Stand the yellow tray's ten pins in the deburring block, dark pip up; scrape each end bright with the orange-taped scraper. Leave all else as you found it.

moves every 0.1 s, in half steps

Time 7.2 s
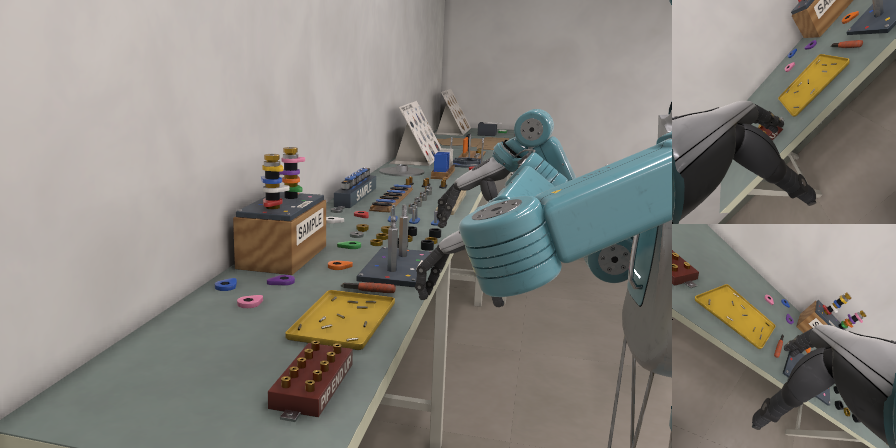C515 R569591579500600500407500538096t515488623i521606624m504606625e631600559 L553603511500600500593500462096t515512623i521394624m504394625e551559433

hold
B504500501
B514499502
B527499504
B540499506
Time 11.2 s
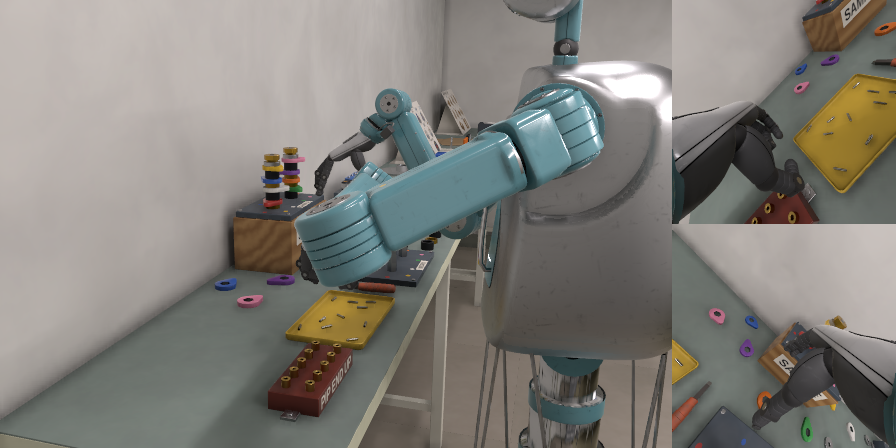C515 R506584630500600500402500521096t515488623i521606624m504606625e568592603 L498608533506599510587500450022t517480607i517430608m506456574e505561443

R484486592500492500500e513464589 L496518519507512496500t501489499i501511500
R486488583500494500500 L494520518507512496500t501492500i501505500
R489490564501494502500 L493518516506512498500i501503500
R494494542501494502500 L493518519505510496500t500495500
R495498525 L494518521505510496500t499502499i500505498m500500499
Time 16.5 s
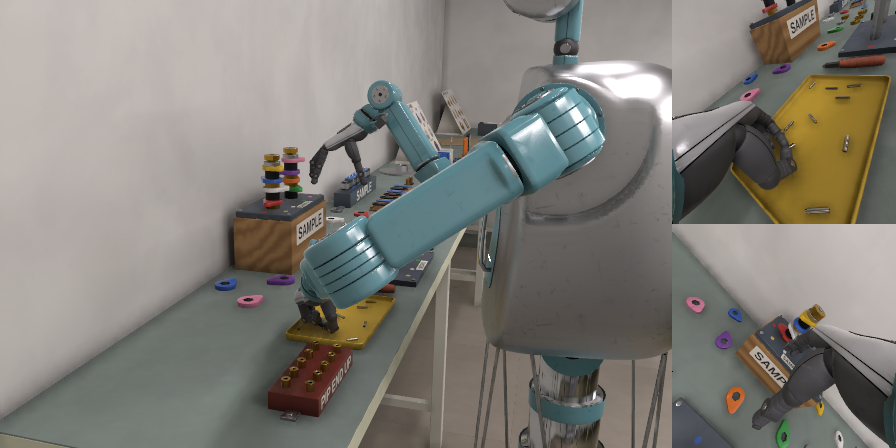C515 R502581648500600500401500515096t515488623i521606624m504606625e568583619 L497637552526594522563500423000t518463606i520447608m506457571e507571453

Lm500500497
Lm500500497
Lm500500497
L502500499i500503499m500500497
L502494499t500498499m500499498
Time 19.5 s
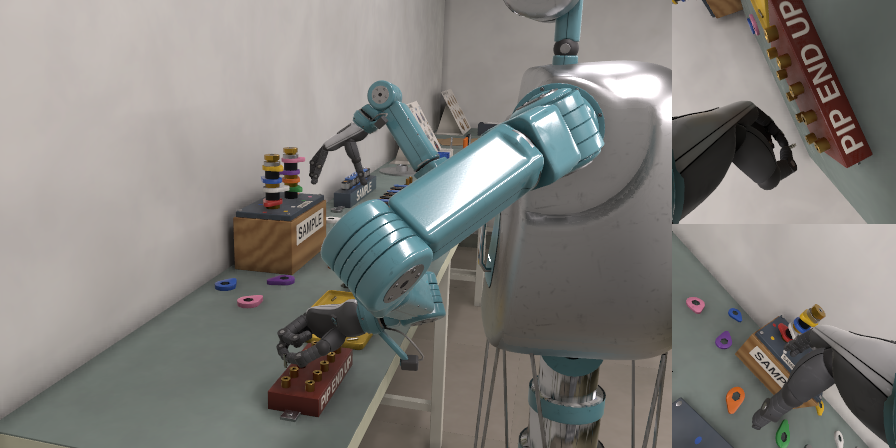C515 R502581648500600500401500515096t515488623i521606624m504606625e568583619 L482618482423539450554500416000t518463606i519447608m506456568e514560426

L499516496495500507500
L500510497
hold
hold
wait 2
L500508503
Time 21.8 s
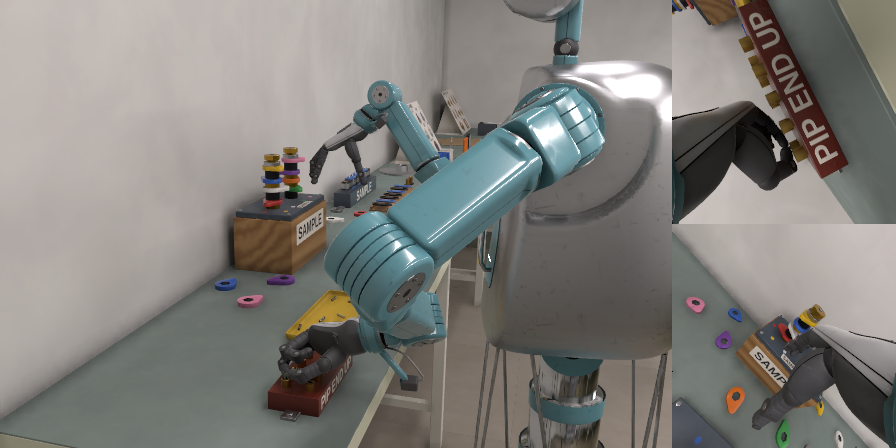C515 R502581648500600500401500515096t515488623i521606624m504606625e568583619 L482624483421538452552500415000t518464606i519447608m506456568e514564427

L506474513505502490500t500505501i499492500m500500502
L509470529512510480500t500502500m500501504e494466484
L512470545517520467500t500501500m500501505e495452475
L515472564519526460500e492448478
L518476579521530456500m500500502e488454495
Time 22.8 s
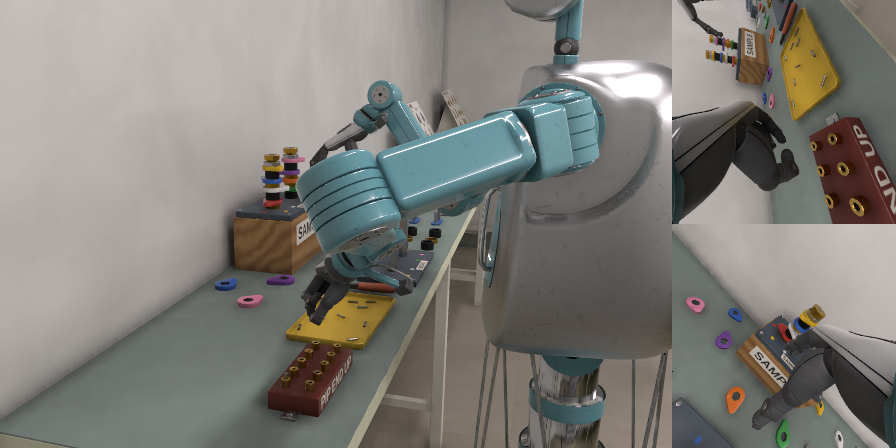C515 R503581648500600500401500515096t515488623i521606624m504606625e569583619 L491616519451587491517500401005t518467606i518439608m507457574e505546433

L516508602506526458500e461468580
L516510602503526458500
L516514596502524459500
L513512578500520466500e478450600
L510510555499514474500e487446590
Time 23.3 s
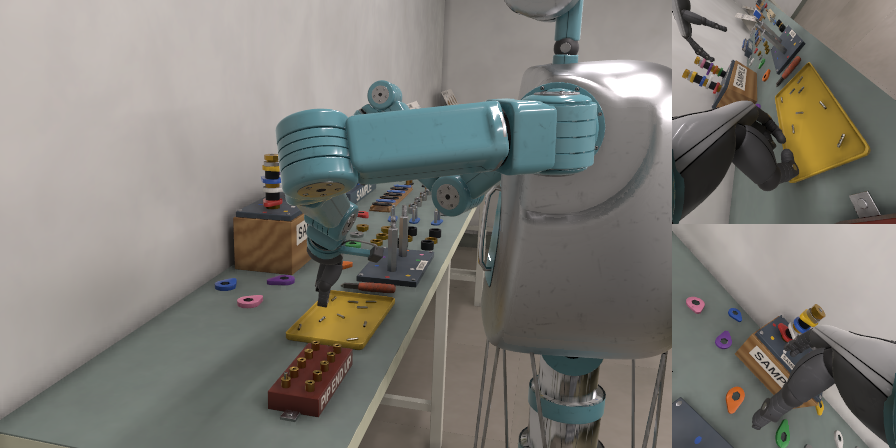C515 R502581648500600500401500515096t515488623i521606624m504606625e569583619 L496620545484599501494500400005t518467606i518439608m507457574e496536458

L508510543499512477500e495456580
L505510540499510480500e499486564
L502512548498512479500e501540538
L507520557494518468500
L512526563492524460500
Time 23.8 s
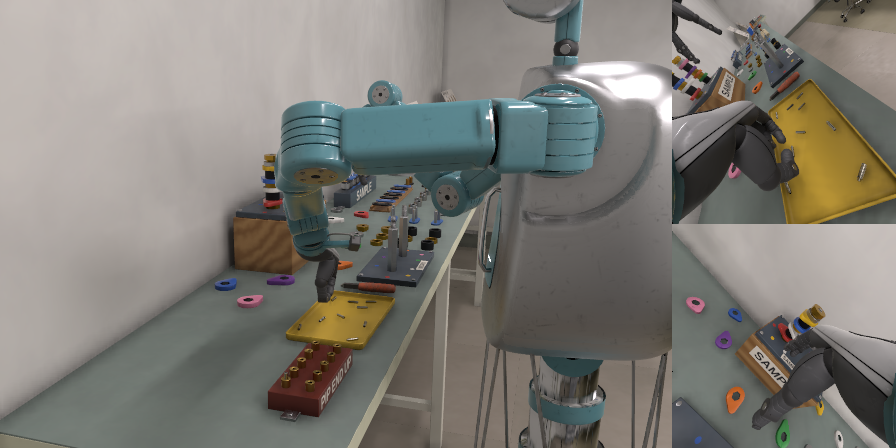C515 R503581648500600500401500515096t515488623i521606624m504606625e568583620 L498623557505600498482499402005t518467606i518439608m507457574e496540473

L511526556492526460500
L508526546493524464500
L505526530494516474500
L503526516496510485500
L500518506498504494500
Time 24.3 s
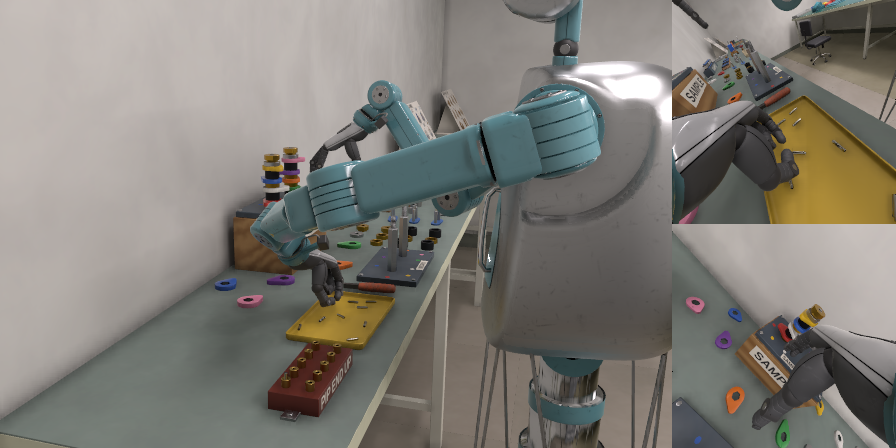C515 R503581648500600500401500515096t515488623i521606624m504606625e568583620 L501630568532594489465501406005t518467606i518439608m507457574e505559494

L498508501
hold
hold
hold
L506510498498498501500
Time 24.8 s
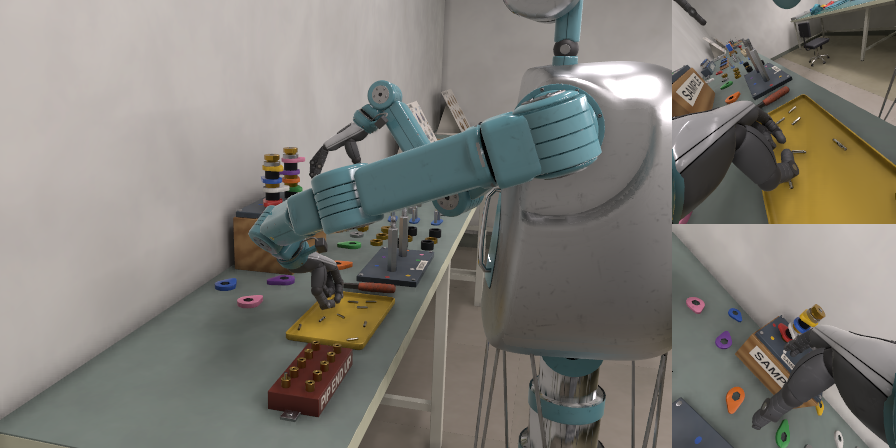C515 R503581648500600500401500515096t515488623i521606624m504606625e568583620 L501631568532594488465500406005t518467606i518439608m507457574e506560495

L510518497498496501500
L512522495500496500500
L507520496500496500500
L503516497
L502512499
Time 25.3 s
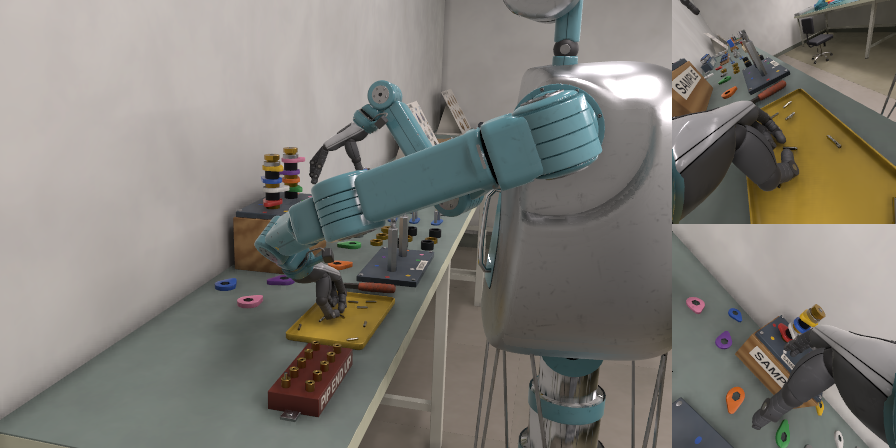C515 R503581648500600500401500515096t515488623i521606624m504606625e568583620 L503636567532594489467500405005t518467606i518439608m507457574e507562493

L501510502
L501508502
hold
hold
Lt500495500i500505500
hold
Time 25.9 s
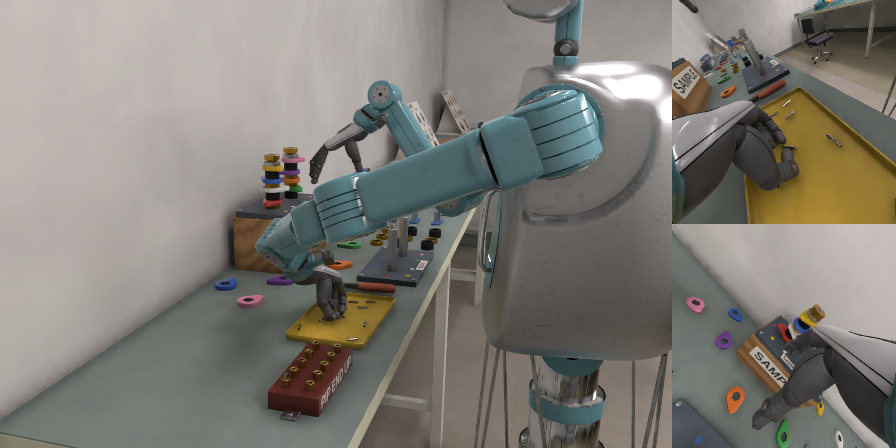C515 R503581648500600500401500515096t515488623i521606624m504606625e568583619 L504636567532594489467500406002t518466606i518440608m507457574e507563494

hold
Li501505500
Li501505500
hold
Lt500501500i500504500
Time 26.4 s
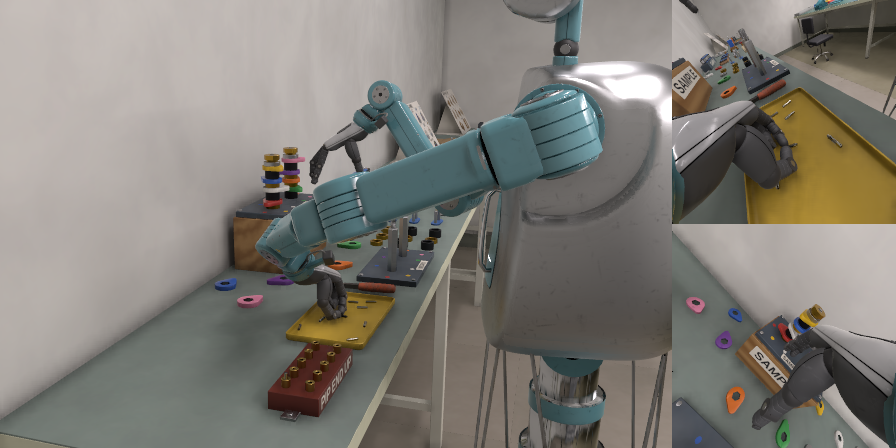C515 R503581648500600500401500515096t515488623i521606624m504606625e568583620 L504636568532594489467500405000t518463606i519446608m507457574e507563494

Lt500500499i500501499m500500499
Lt500498499i500502498m500500497
hold
Lt500497499i500503499m500500497
Lm500500497
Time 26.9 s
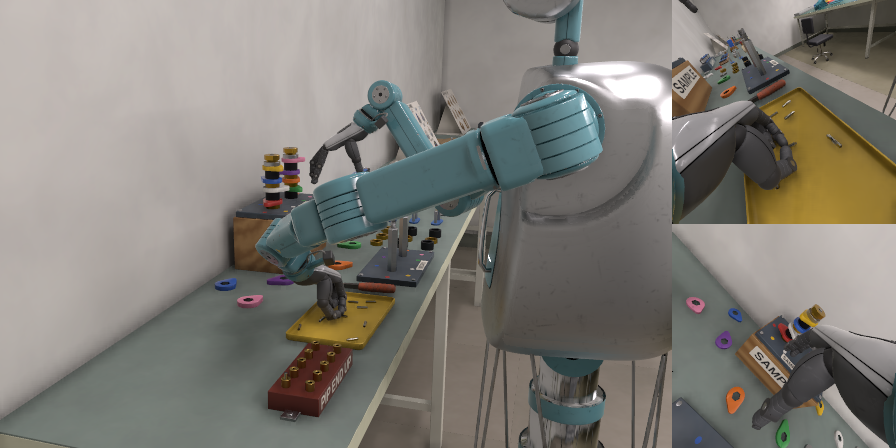C515 R503581648500600500401500515096t515488623i521606624m504606625e568583620 L504637568532594489467500406000t518463605i519447607m507457571e507563494

Lm500500497
Lm500500497
hold
L499500498m500500497
L499492498t500498499m500499498
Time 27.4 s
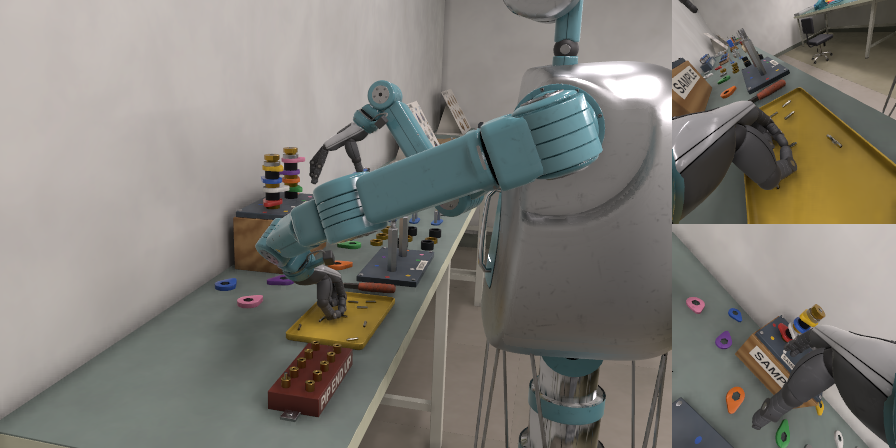C515 R503581648500600500401500515096t515488623i521606624m504606625e568583620 L504636567532594489467500406000t518463606i519447608m507456567e507563494

L500482497t500499500i500502500
L500474497m500500501e487476490
L500478500
Lt500497499i500502499
L500498500
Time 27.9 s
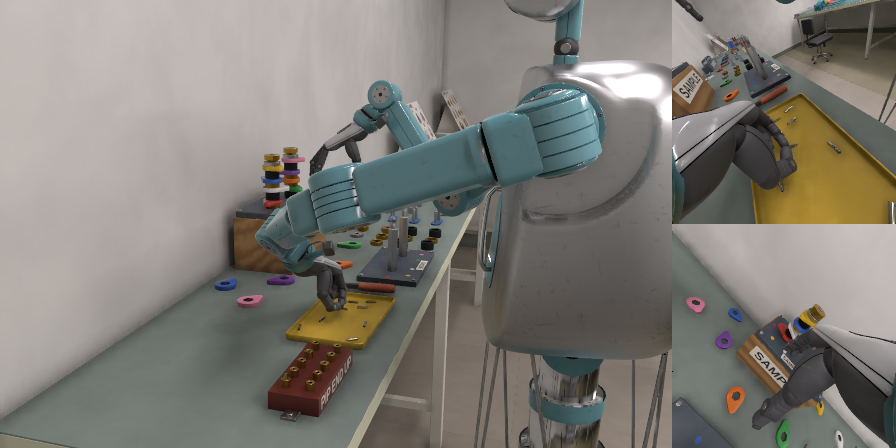C515 R503581648500600500401500515096t515488623i521606624m504606625e568583619 L504632567532594489467500406000t518463606i519447608m507456567e505559492

hold
hold
L499488496501498507500
L495476488504496515500
L492468472509492526500
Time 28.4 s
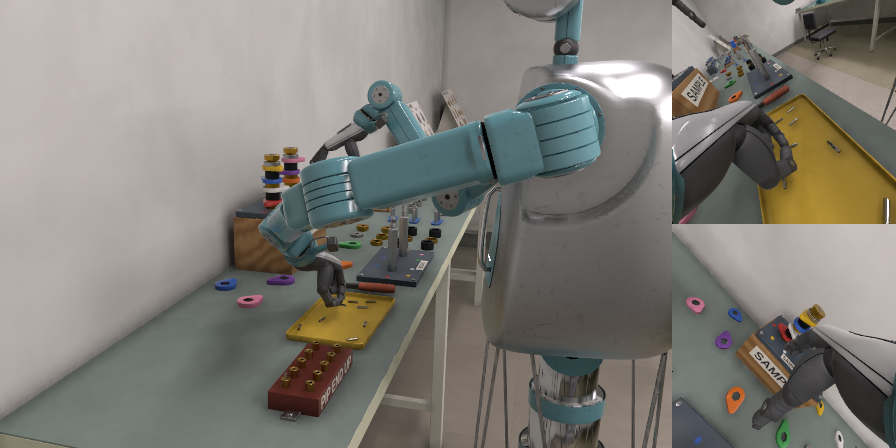C515 R503581648500600500401500515096t515488623i521606624m504606625e568583619 L503629566525596491469499405000t518463606i519447608m507456567e503556488

L492468457511490538500
L491466442512490542500
L490468432512490542500e478384440
L490472432510490536500e490384464
L495478439506494526500e498434454
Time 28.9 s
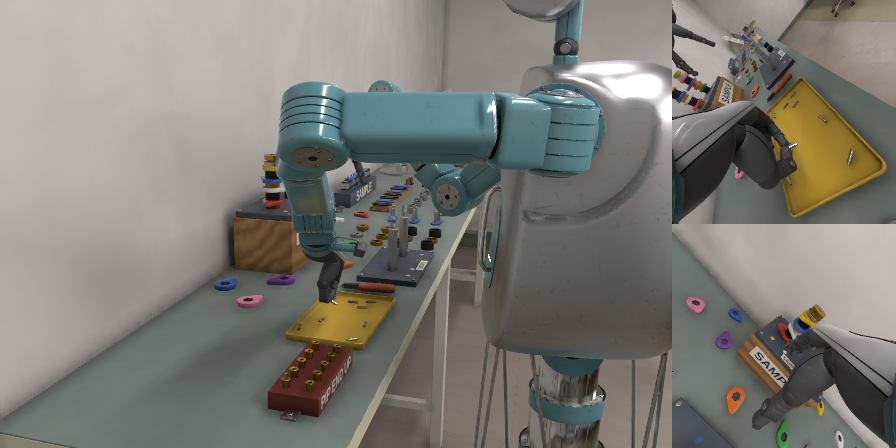C515 R503581648500600500401500515096t515488623i521606624m504606625e568583619 L498621550489599502479499402000t518463606i519447608m507456567e496531470

L500486448505496522500e501504431
L494488450505494522500e506542408
L485486436506492529500
L480484417505490537500
L479482405505490543500
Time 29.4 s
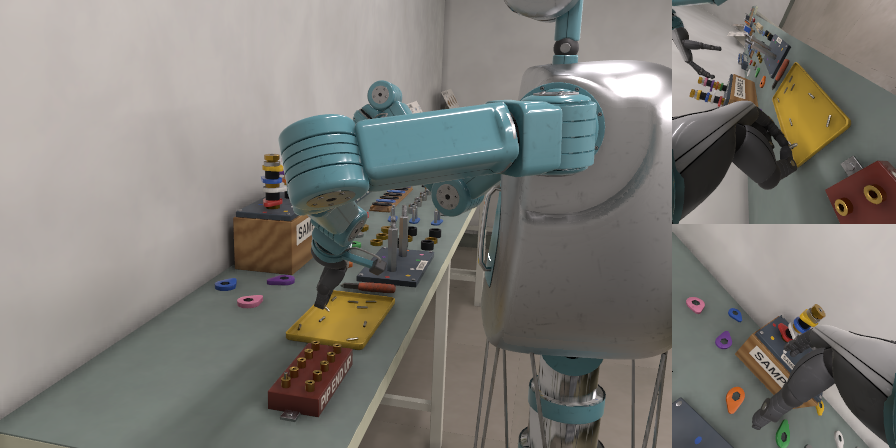C515 R503581648500600500401500515096t515488623i521606624m504606625e569583619 L494617532464593505486500401000t518463606i519447608m507456567e499539445

L480484402506490545500
L480488402506490545500
L480494402505488546500
L480500402502488548500e571526416
L481506403500488552500e570524431
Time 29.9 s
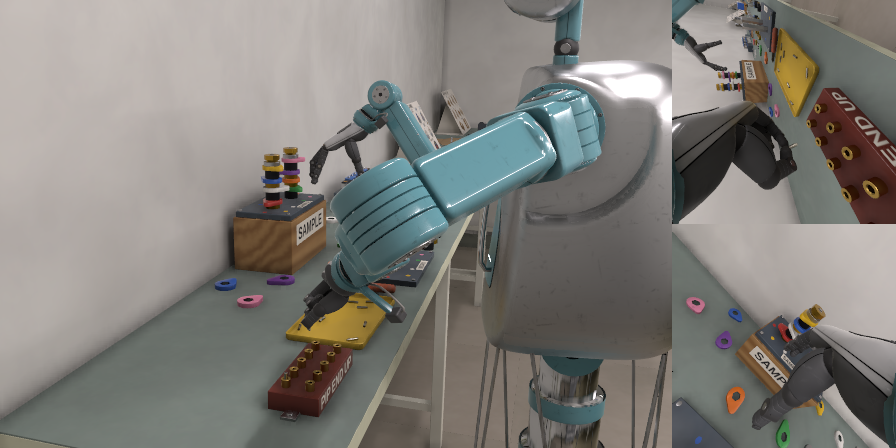C515 R503581648500600500401500515096t515488623i521606624m504606625e568583619 L488614506429570503496500400000t518463606i519447608m507456567e516547417

L484512416500488552500e558524451
L487516432500488550500
L491520455499490543500
L495522473499494533500
L497518487500496518500
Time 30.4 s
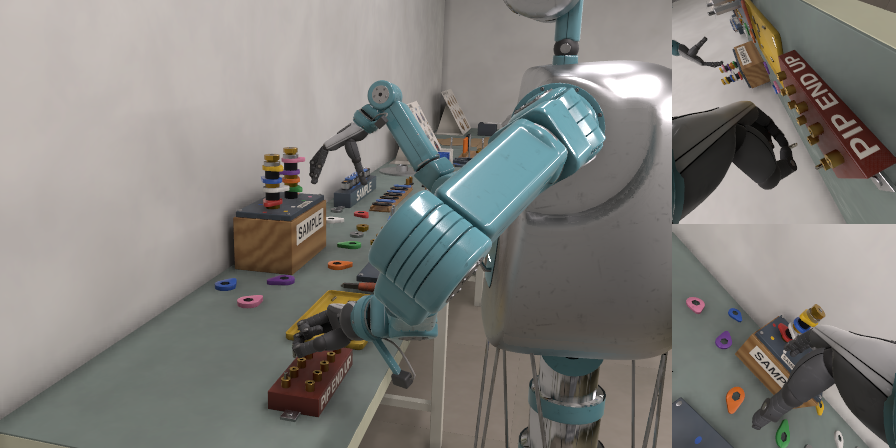C515 R503581648500600500401500515096t515488623i521606624m504606625e568583619 L485618492408540496505500400000t518463606i519447608m507456567e526554410

L499514493499498508500t500498500i501503498m500500501
L499510498
hold
hold
hold
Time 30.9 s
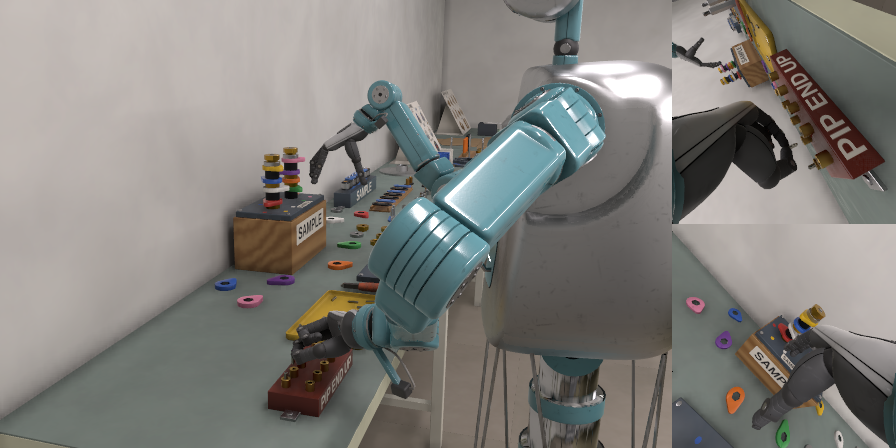C515 R503581648500600500401500515096t515488623i521606624m504606625e568583619 L485619491408538495505500400000t518463607i519447608m507456568e526556411

hold
L502506499
L503514500
L503514500
L501508502
L500508500
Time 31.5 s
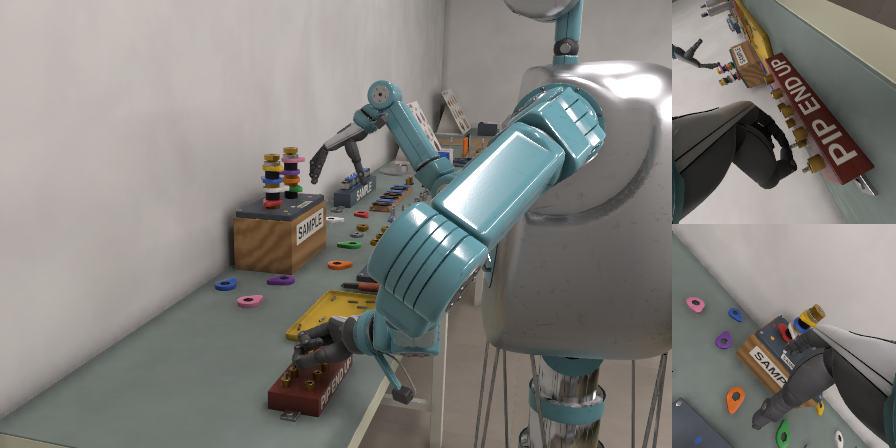C515 R503581648500600500401500515096t515488623i521606624m504606625e568583619 L485622491408538495505500400000t518463607i519447608m507456568e525558412

L500508500
L500510500
L500508500
L500506500
hold
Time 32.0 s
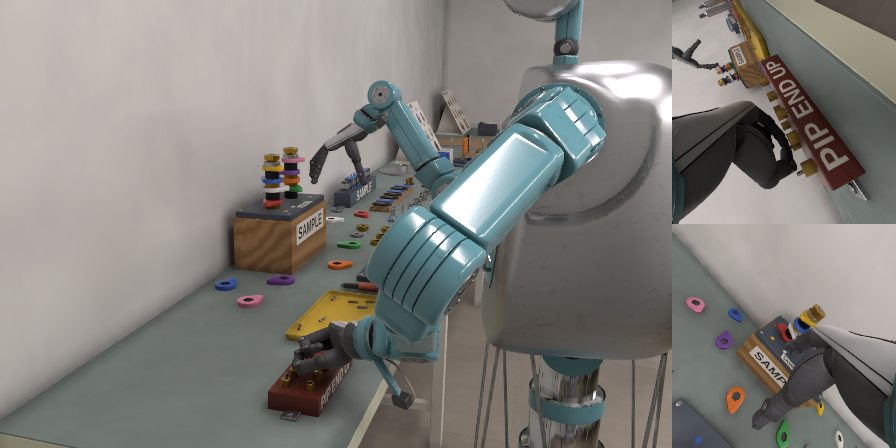C515 R503581648500600500401500515096t515488623i521606624m504606625e568583619 L485624491408538495505500400000t518463607i519447608m507456568e525559413

hold
hold
L500500500501502502500t500499499i500501499
Lt500499500i500501500
L500500500500504500500t500501500i500499500
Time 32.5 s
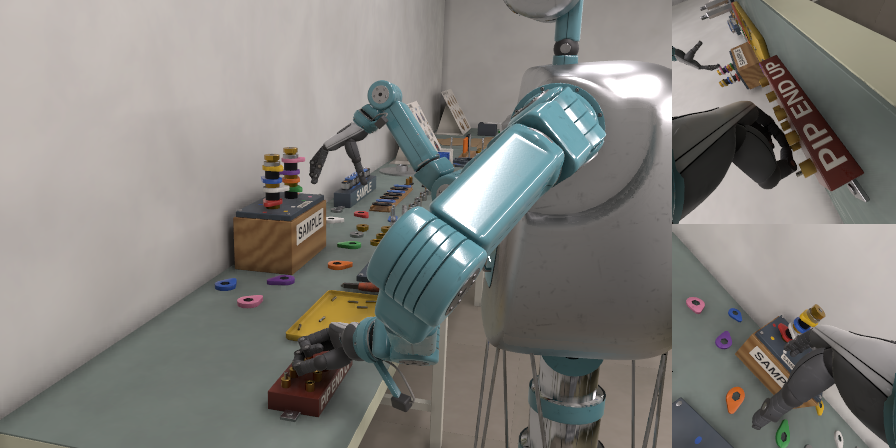C515 R503581648500600500401500515096t515488623i521606624m504606625e568583619 L485624491407538496504500400000t518463607i519447609m507456568e525559412

L500498500t500502500i500498500
L504486505500500494500t500503500i500497500
L509474514500498487500t500505500i499493500m500500501
L514468532501500473500i499493500m500500504
L519466550500506460500t500502500m500500505
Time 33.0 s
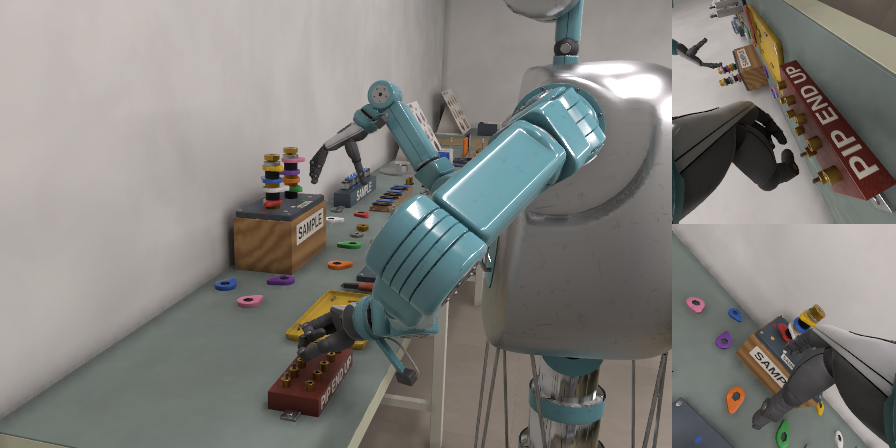C515 R503581648500600500401500515096t515488623i521606624m504606625e568583619 L487619496414550497503500400005t518468607i519440608m507456570e525556411

L522470573501508452500e458472528
L527476590501510449500m499500503e439476552
L527486600500510450500e430482572
L527494600498508454500e431486585
L524498600498508457500e435484594
